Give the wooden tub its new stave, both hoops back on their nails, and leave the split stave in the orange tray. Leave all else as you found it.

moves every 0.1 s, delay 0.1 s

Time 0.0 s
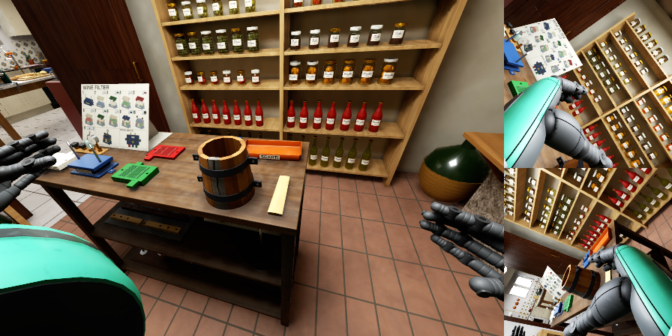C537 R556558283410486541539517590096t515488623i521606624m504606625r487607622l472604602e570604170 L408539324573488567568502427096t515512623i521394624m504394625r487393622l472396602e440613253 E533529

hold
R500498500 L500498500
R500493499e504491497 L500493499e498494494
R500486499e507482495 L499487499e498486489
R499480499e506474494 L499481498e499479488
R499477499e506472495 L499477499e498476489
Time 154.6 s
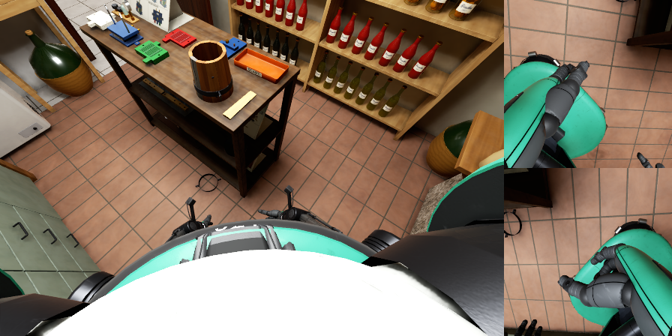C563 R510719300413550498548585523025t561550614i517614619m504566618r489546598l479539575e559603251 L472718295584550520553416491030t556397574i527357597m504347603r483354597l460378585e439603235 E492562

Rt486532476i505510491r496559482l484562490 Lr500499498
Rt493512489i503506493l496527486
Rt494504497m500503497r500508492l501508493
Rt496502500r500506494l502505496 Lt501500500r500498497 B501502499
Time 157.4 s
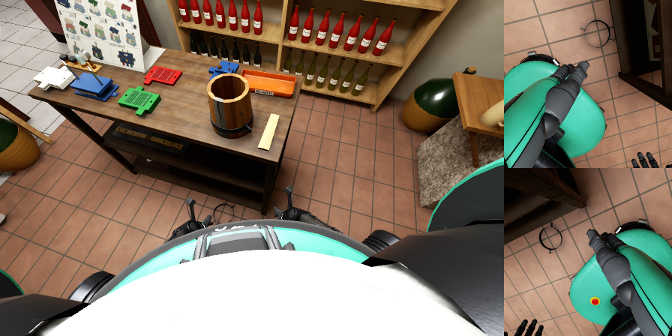C563 R509718301413550498548585523030t556604574i527643597m505654602r483645598l461623585e557603252 L471718295584550520553416490029t556396574i527357597m504347602r483358601l460378585e437603236 E492562

B521560460
B522565457
B523567456
B523568456
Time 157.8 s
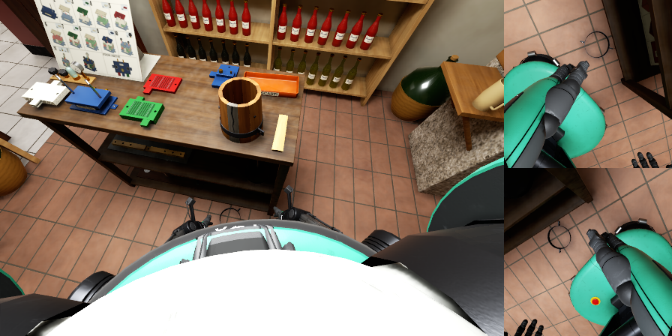C563 R510718300413550498548585523030t556604574i527643597m505654602r483645598l461623585e558603252 L472718295584550520552415490029t556396574i527357597m504347602r483358601l460378585e438603236 E492562

B523566456
B521562458
B519556463
B516549468
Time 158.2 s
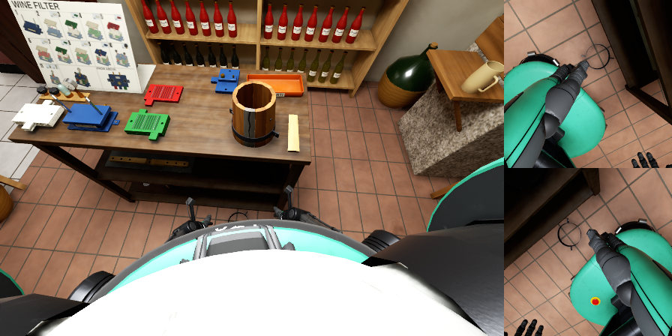C563 R511718300414550498549584523030t556604574i527643597m505654602r483645598l461623585e560603252 L473718295584549520552415490029t556396574i527357597m504347602r483358601l460378585e440603235 E492562

B513541473
B509530480
B506519488
hold
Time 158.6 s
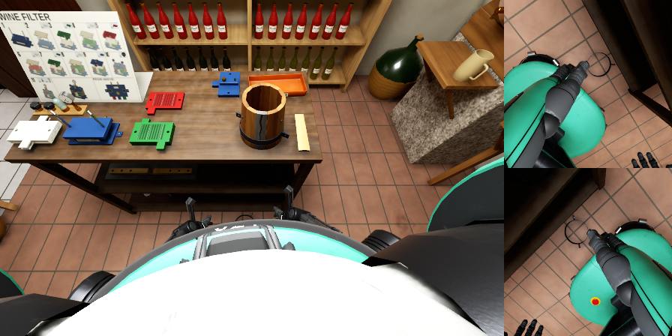C563 R511719300414550498549584523030t556604574i527643597m505654602r483645598l461623585e560603251 L473718295585549520552415490029t556396574i527357597m504347602r483358601l460378585e440603235 E492562

hold
hold
hold
hold
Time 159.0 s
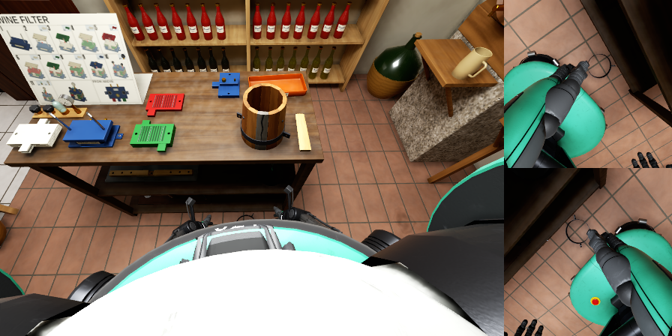C563 R510719300413550498548585523030t556604574i527643597m505654602r483645598l461623585e558603251 L472718295584550520552415490029t556396574i527357597m504347602r483358601l460378585e438603235 E492562

hold
R500499500500498499500 L499500500500502500500
R502499500500495499500 L499499500500505501500
R504499501501490498500 L497498500500510503500
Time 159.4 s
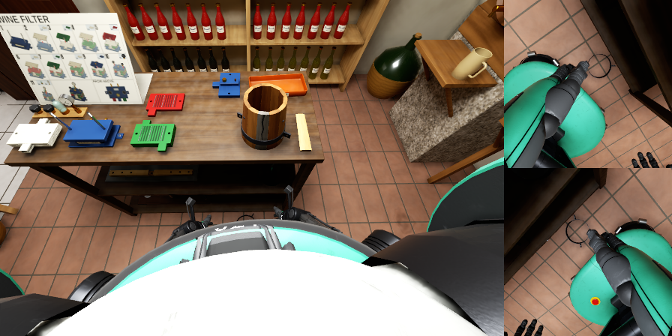C563 R511718300414550497548584523030t556604574i527643597m505654602r483645598l461623585e560603251 L472718295585550520552415490029t556396574i527357597m504347602r483358601l460378585e439603235 E492562

R505498502501486497500 L495497501500514504500
R505497503502483496500 L493497501501517504500
R504497502502482496500 L494497501501518504500
R504497501501481496500 L494497500500519504500
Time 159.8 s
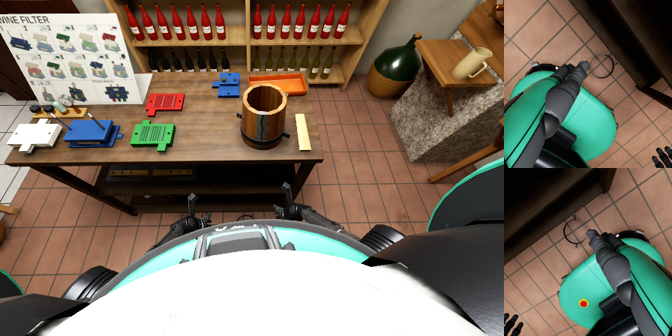C563 R512718300417554483547582533030t556604574i527643597m504654602r483645598l461623585e560603254 L470718295584554505553418480029t556396574i527357597m504347602r483358601l460378585e436603237 E492562

R505497501501481496500 L494497501500519504500
R505497502501481496500 L494498500500519504500
R504497502502481496500 L495497500501518504500
R504497501502481496500 L495497500501518505500
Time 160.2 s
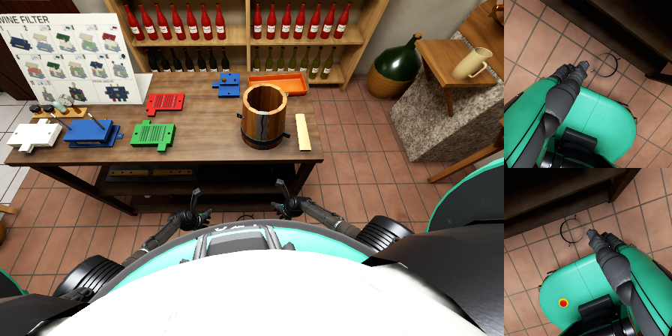C563 R514717300428559464541579546030t556604574i527643597m504654602r483645598l461623585e561602258 L468717294580558484551421466029t556396574i527357597m504347602r483358601l460378585e435602242 E492562

R503497501501482496500 L495497500501519505500
R503497501501482496500 L495497500500519504500
R503497501501481496500 L495497500500518504500
R504497500502482496500 L496497500500518504500
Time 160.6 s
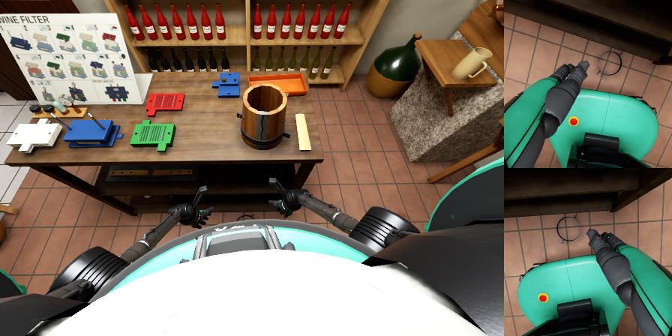C563 R516716300443563448532575557030t556604574i527643597m504654602r483645598l461623585e560601262 L465716293569563465545425452029t556396574i527357597m504347602r483358601l460378585e434601245 E492562

R503497501502484496500 L496498500500517504500
R503498500501488497500 L497498500500512503500
R501499500500491498500 L499498500500508502500
R501499500 L499499500
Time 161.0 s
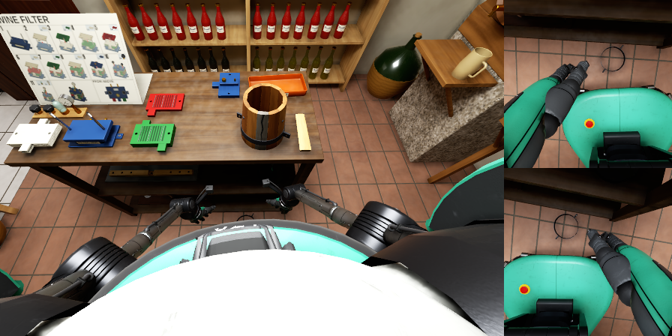C563 R518715300459567438522573565030t556604574i527643597m504654602r483645598l461623585e560600265 L463715292556567451537427443029t556396574i527357597m504347602r483358601l460378585e434600248 E492562

hold
hold
hold
hold
R499502500e501502500 L500502499e499502499
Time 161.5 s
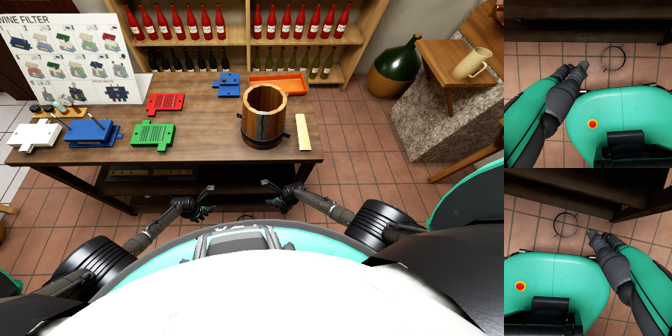C563 R519715299462568437520573566030t556604574i527643597m504654602r483645598l461623585e560600265 L463715292554567449536427442029t556396574i527357597m504347602r483358601l460378585e434600249 E492562

R499506500e500506499 L500506499e499507498
R500511500e500512498 L500511499e500512497
R500515499e500517496 L501515500e501517497
R500519500e501522496 L501519500e500522496
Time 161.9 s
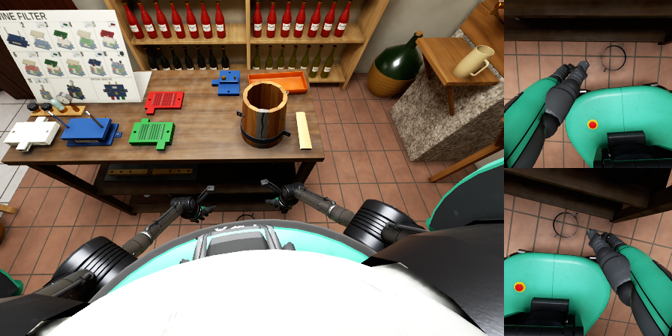C563 R519715299462568437520573566030t556604574i527643597m504654602r483645598l461623585e559599265 L463716292554567449536427442029t556396574i527357597m504347602r483358601l460378585e434599248 E492562

R500522500e501525497 L501523500e500525497
R500526500e498526500 L500526500e503526501
R500528500e494524502 L500527501e505524505
R500525500e497524501 L500525500e502524502
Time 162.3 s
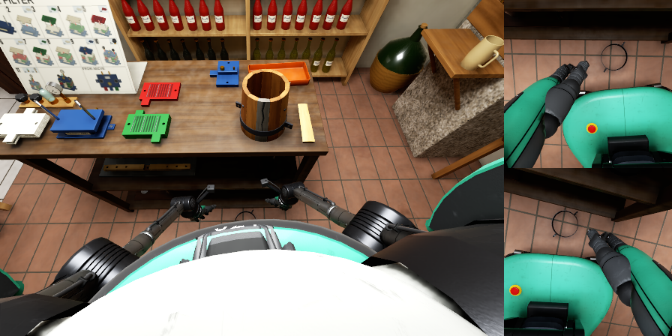C564 R519716297462567437520573566030t556604574i527643597m504654602r483645598l461623585e559599263 L464716290554567449536427442029t556396574i527357597m504347602r483357601l460378585e435599247 E492562

R500522500e501524498 L500522500e499524498
R500521500e503524498 L500521499e498524496
R500522499e501524499 L500522499500500500500e499524498
R500521499e503524498 L500522499e498524497
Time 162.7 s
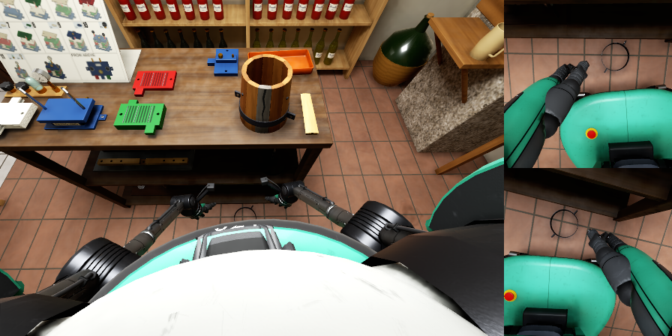C565 R519716295462567437520573566030t556604574i527643597m504654602r483645598l461623585e558599261 L464716288554567449536427442029t556396574i527357597m504347602r483357601l460378585e436599245 E492562

R499522499e502524498 L501522500e499524498
R500521500e502524498 L500521500e498524497
R500521500e502524498 L500521499e498524497
R500520500e503524498 L500520499e497524496
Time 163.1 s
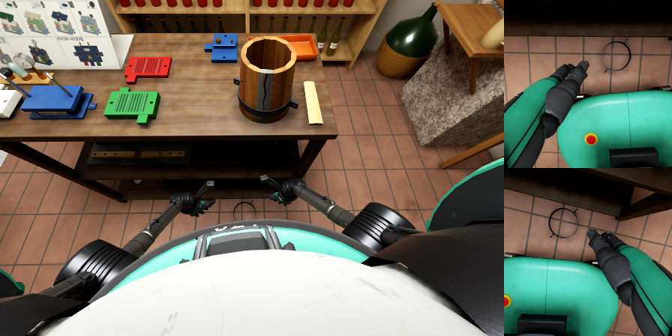C566 R519716293462568437520573566030t556604574i527643597m504654602r483645598l461623585e560599258 L464716285554567449536427442029t556396574i527357597m504347602r483357601l460378585e436599241 E492562

R500520499499500500500e503524498 L500521499e498524497
R500520499e504524498 L500520500e498524497
R500522499e502524499 L500522500e499524499
R500523500e502524499 L501522500e499524499
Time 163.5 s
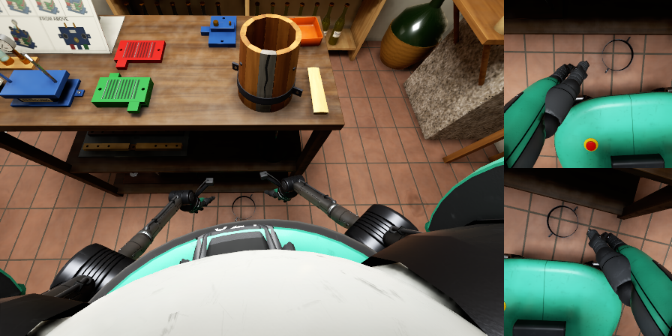C568 R520714289462567436520573565030t556604574i527643597m504654602r483645598l461623585e561599254 L465715282554567449536427442029t556396574i527357597m504347602r483357601l460378585e435599237 E492562

R500521500e503525498 L501521500e498525498
R500520500e505525497 L500520499e497525496
R500522499e503525497 L500522499499500500500e498524498
R499523499e502525498 L500523499e499525499
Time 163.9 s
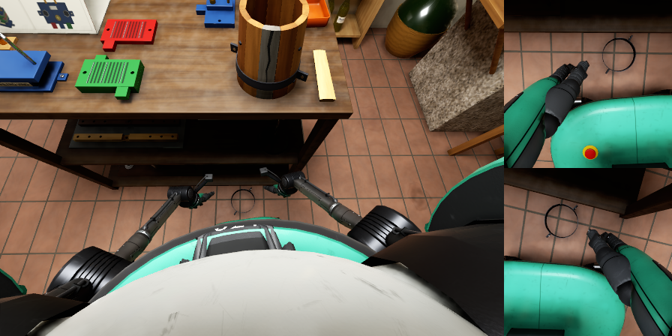C570 R520713285462567436520573565030t556604574i527643597m504654602r483645598l461623585e563599249 L465713278554567449536427442029t556396574i527357597m504347602r483357600l460378585e435599232 E492562

R499523500e502525498 L500523500e498526498
R500522500e504525498 L500522500e497526496
R500522500e503526498 L500523500e498526497
R501521500e504526497 L500521500e498526496
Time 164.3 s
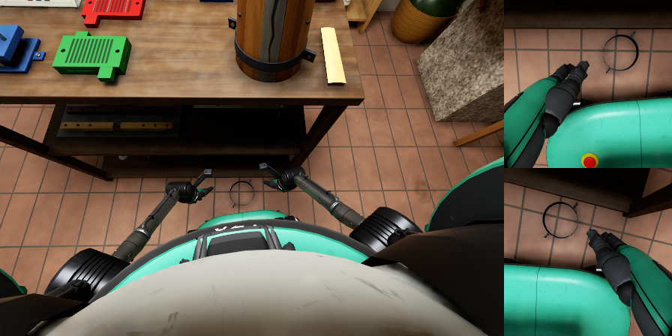C573 R521712281462567436520573565030t556604574i527643597m504654602r483645598l461623585e564598244 L466712274554567449536427442029t556396574i527357597m504347602r483357600l460378585e435599227 E492562

R500522500e502526498 L500522500e498526496
R500521500e503526497 L500521501e497526496
R499522500e503526497 L501522500e498526496
R500521501e503526497 L501521500e498526495
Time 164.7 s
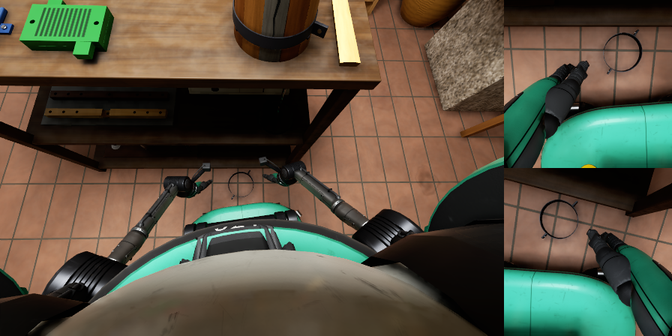C576 R522709276462567436520573565030t556604574i527643597m504654602r483645598l461623585e566597238 L466709269554567449536427442029t556396574i527357597m504347602r483357600l460378585e435598220 E492562

R499519501e504526495 L500519501e498526494
R500515501e506525493 L500515502501500500500e496526491
R500511502501500500500e504519494 L500511502e497519493
R500506501e501511496 L500507501e500511497
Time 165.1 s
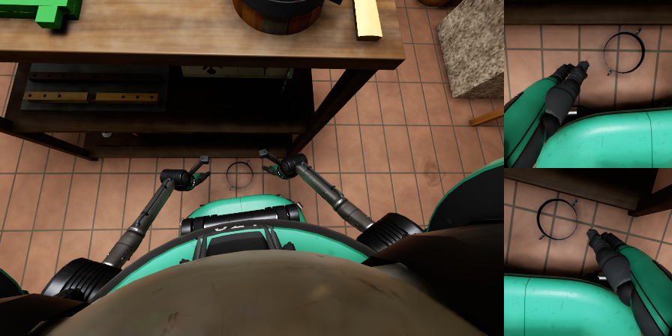C579 R523704271462567437521573565030t556604574i527643597m504654602r483645598l461623585e569596230 L467704264554567449536427442029t556396574i527357597m504347602r483357600l460378585e434596212 E492562

R499502502e498503499 L500502502e502503500
Re497500501 Le502500501
hold
hold
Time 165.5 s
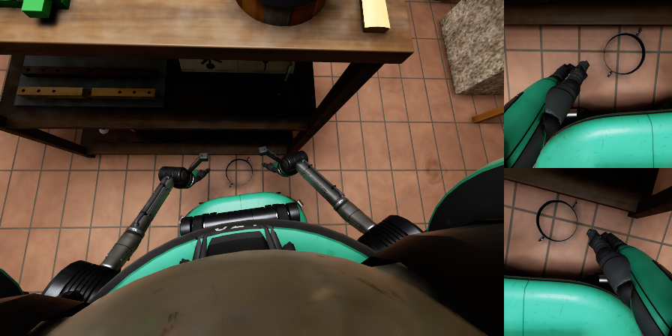C580 R522703271462568437520572566030t556604574i527643597m504654602r483645598l461623585e569597228 L467703264554567449536427441029t556396574i527357597m504347602r483357600l460378585e434597211 E492562

hold
hold
R500503499 L500503499
R501510497e497510497 L500510497e504510498
R500519496499500500500e496520495 L501519496e505520496
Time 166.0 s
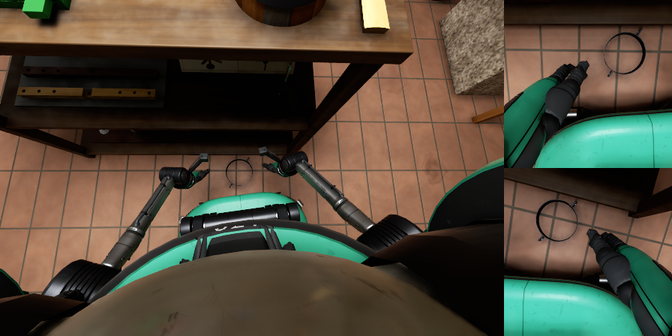C580 R522703271462568437520572566030t556604574i527643597m504654602r483645598l461623585e569597229 L467703264554567449536427441029t556396574i527357597m504347602r482357600l460378585e434597211 E492562

R500527495e496528495 L501528495499500499500e505528496
R500529499e496528498 L501529499e504528500
R500526499e498527498 L500526499e503527499
R500523499500500500500e499526497 L500523499e502526498
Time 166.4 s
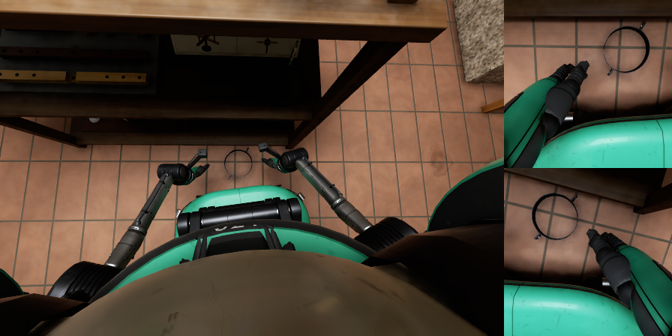C583 R523702263462567436521573565030t556604574i527643597m504654602r483645598l461623585e568593221 L468702256554566448535426442029t556396574i527357597m504347602r482357600l460378585e437594205 E492562

R500521499e500525496 L500521499r500497497e501526497
R500521499e499525496 L501521500e501525497
R499520501e499525496 L501520501e501525497
R499519502e499525496 L500519501r500499498e501525497
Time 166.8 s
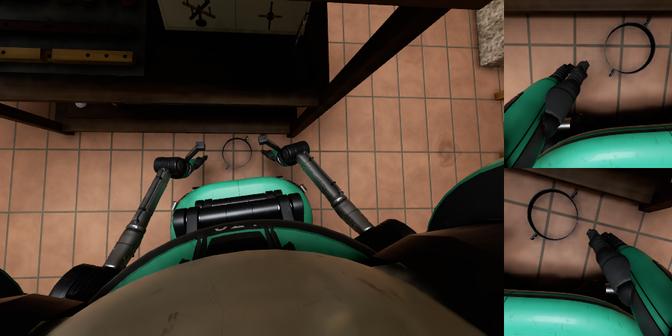C586 R524698257462567437521573565030t556604574i527643597m504654602r483645598l461623585e568591214 L469698251554567448535427442029t556396574i527357597m504347602r482355597l460378585e438591198 E492562

R499516503e500524495 L500517502r500500499e501525495
R500511503501500501500e501522492 L500511504501500500500r500501501e502522493
R500504505e499512494 L500503505r500501501e502512495
R500499503
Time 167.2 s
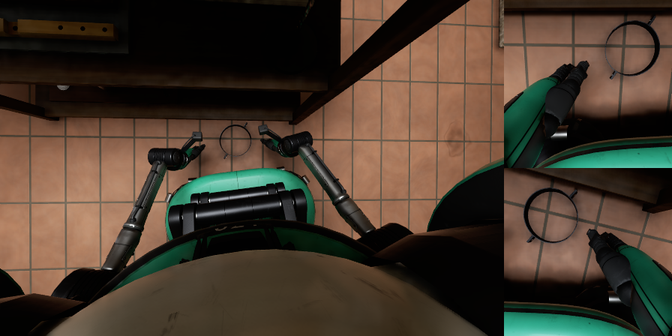C594 R525690252461568437521573565030t556604574i527643597m504654602r483645598l461623585e569587205 L470690246553567449535427441029t556396574i527357597m504347602r482355597l460378585e439587190 E492562

hold
hold
R500502499500500500500
hold
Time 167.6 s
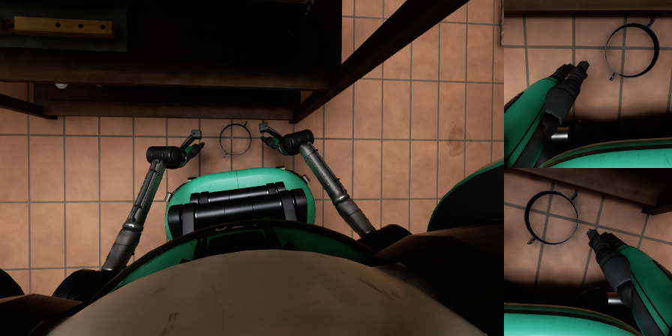C594 R525690253461568438521573566030t556604574i527643597m504654602r483645598l461623585e568588205 L469690247554567449535427441029t556396574i527357597m504347602r482355598l460378585e439588190 E492562

R497503499500501500500 L502502500500499500500
R494505500499502500500e500502506 L505505501499498500500e499502506
R489511502497506501500e498505514 L511511504498495499500e497504513
R484516503496509501500e495507520 L516517506497492498500e496506520
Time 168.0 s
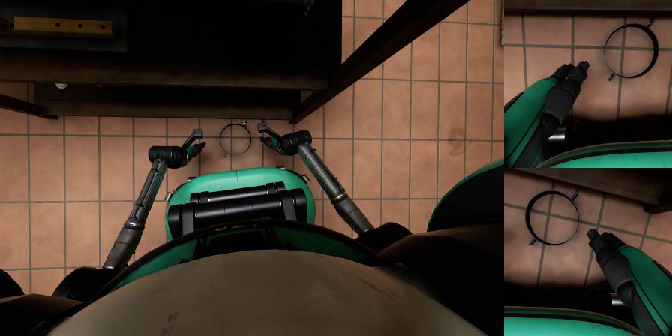C594 R523691254459567438522573565030t556604574i527643597m504654602r483645598l461623585e568588206 L471691247555567449536427442029t556396574i527357597m504347602r482355598l460378585e440588191 E492562

R479520503495511502500e492507524 L521521508497489497500e498507525
R477521504495511502500e492507528 L522522509497488497500e500506528
R478521505495512502500e489506530 L522522509497488497500e502506529
R478521505495511502500e486505528 L521521508497488497500e504505530
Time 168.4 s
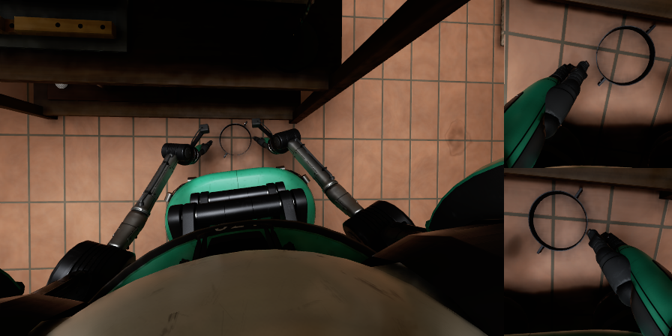C594 R514699255448561440529578555030t556604574i527643597m504654602r483645598l461623585e565591215 L480699251564562455540423451029t556396574i527357597m504347602r482355598l460378585e439591200 E492562

R483517503496509501500e485504522 L516516506497491498500e506503524
R488511502498507500500e488502514 L511511504498494499500e507502516
R494505501499504500500 L506506503
L503502501500498500500
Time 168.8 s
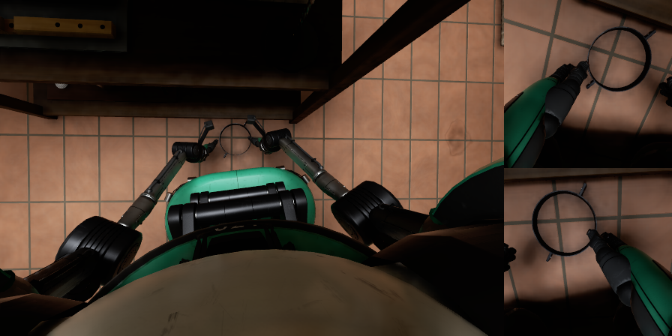C594 R507705256440557444533582547030t556604574i527643597m504654602r483645598l461623585e560592225 L486705253571558461543420459029t556396574i527357597m504347602r482355598l460378585e441592210 E492562

hold
hold
hold
B501500500
B508499500
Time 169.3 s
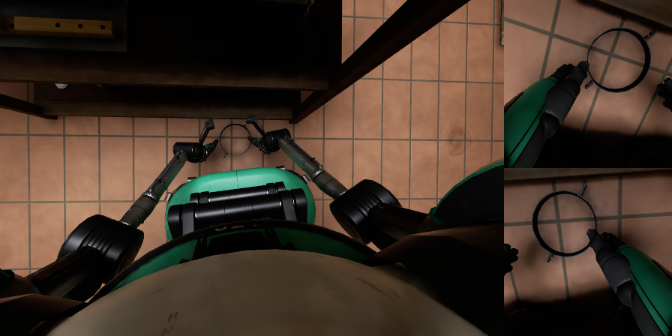C594 R507705257440557444533582547030t556604574i527643597m504654602r483645598l461623585e559593225 L487705254572558461544420460029t556396574i527357597m504347602r482355598l460378585e442592211 E492562

B517498500
L500501500 B525497500
B526497500
R499500500 B520497500
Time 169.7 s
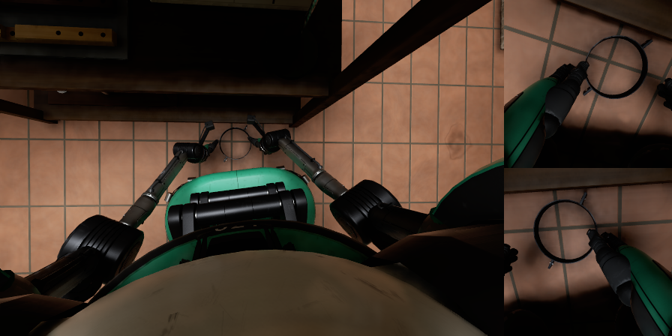C594 R507705257440557444533582547030t556604574i527643597m504654602r483645598l461623585e559593225 L487705254571558461544420460029t556396574i527357597m504347602r482355598l460378585e442592211 E492562

B510498500
hold
hold
hold
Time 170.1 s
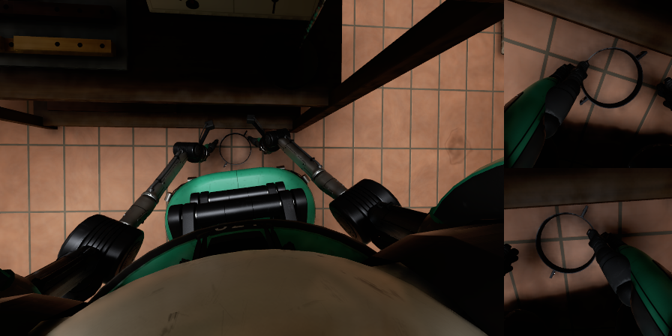C594 R507705257440557444533582547030t556604574i527643597m504654602r483645598l461623585e559593225 L487705254571558461544420460029t556396574i527357597m504347602r482355598l460378585e441593211 E492562

hold
hold
hold
R500502500 L501502500
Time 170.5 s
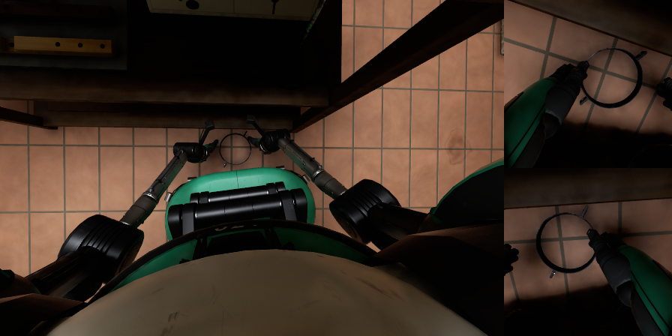C594 R507705257440557444533582547030t556604574i527643597m504654602r483645598l461623585e559593225 L487705254571558461544420460029t556396574i527357597m504347602r482355598l460378585e442593211 E492562

R499505500 L502504500500500499500
R498510501501500501500 L504508500500500498500
R497514501501500502500 L505512500499500497500
R497515502501500502500 L505514501499500497500
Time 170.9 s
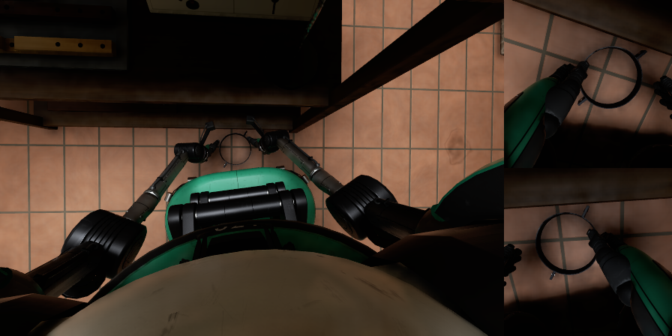C594 R506708257440557444533582548030t556604574i527643597m504654602r483645598l461623585e557593227 L488708253573557461542419460029t556396574i527357597m504347602r482355598l460378585e443593213 E492562

R497514501 L504513501500500498500
R499511500 L502510500500500499500
R500508500 L501508500
R501507500 L500507500
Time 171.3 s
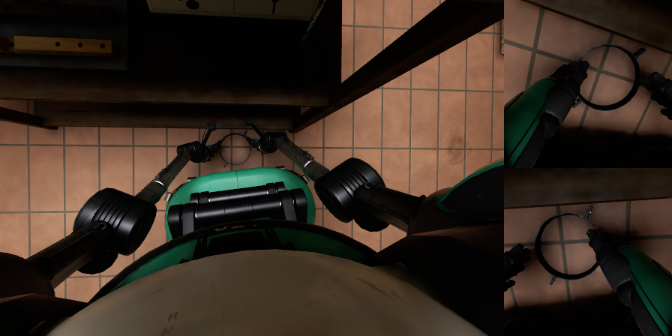C594 R505713257439556444531582548030t556604574i527643597m504654602r483645598l461623585e551592236 L489713254574554461539417460029t556396574i527357597m504347602r482355598l460378585e448592223 E492562

R500506501 L500506500
R500505501 L499504500
R500503501
L500501500
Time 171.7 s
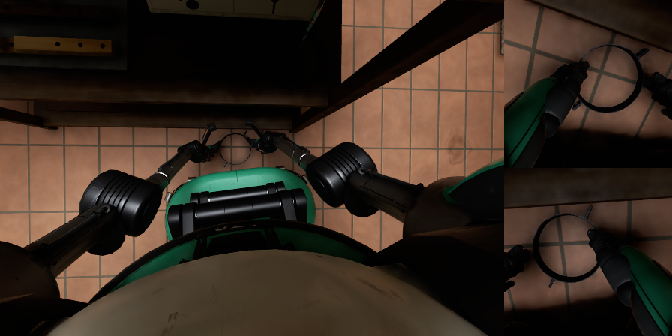C594 R505715257439556444531582548030t556604574i527643597m504654602r483645598l461623585e546591243 L489715254574554461539417460029t556396574i527357597m504347602r482355598l460378585e451591231 E492562

hold
hold
hold
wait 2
L499500500
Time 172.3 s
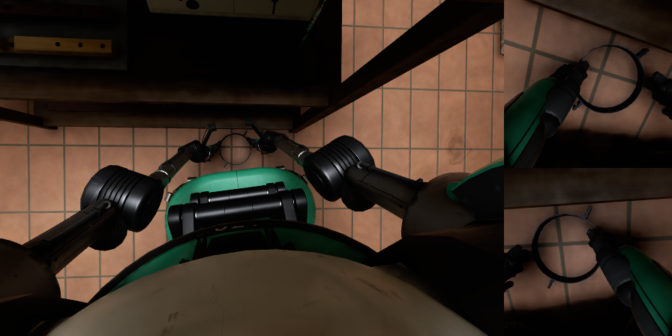C594 R505716257439556444531582548030t556604574i527643597m504654602r483645598l461623585e544590246 L490715254574554461540417460029t556396574i527357597m504347602r482355598l460378585e452590233 E492562

L499500501
L499500501
hold
L499500501
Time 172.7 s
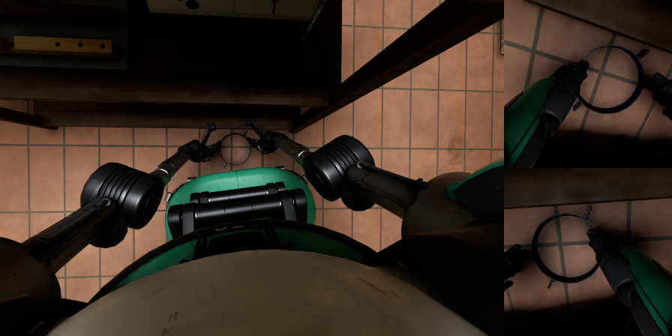C594 R505716257439556444531582548030t556604574i527643597m504654602r483645598l461623585e544590246 L489715254574554461540417460029t556396574i527357597m504347602r482355598l460378585e452590235 E492562

L500500501501500500500
L500500501
L500500500
L499500501
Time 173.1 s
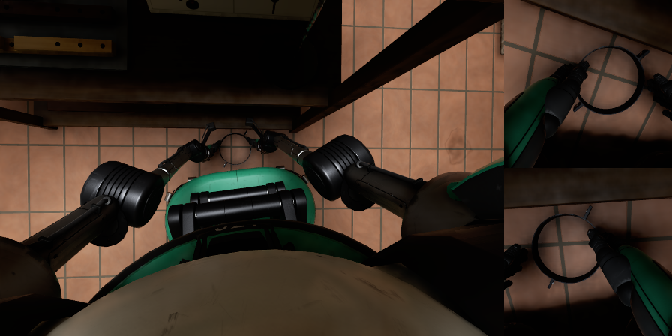C594 R505716257439556444531582548030t556604574i527643597m504654602r483645598l461623585e544590246 L489715254574555461540417460029t556396574i527357597m504347602r482355598l460378585e452589235 E492562

Le497500501
L500500501
hold
L500499501
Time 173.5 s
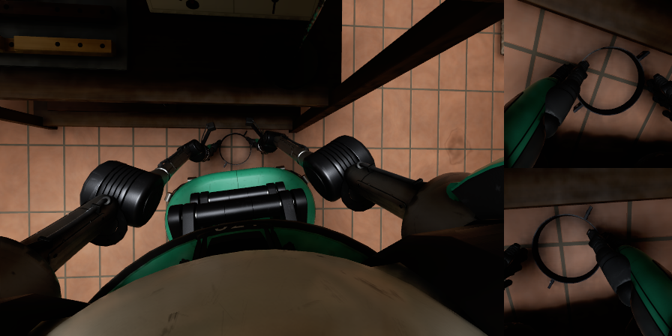C594 R505715257439556444531582548030t556604574i527643597m504654602r483645598l461623585e545590245 L489715254574555461540418460029t556396574i527357597m504347602r482355598l460378585e452589235 E492562

Le495500501
R500499499500500501500 Le495500501
R498499499 L501499500e495500501
R497498499500500502500 L503498500501500499500e495500501
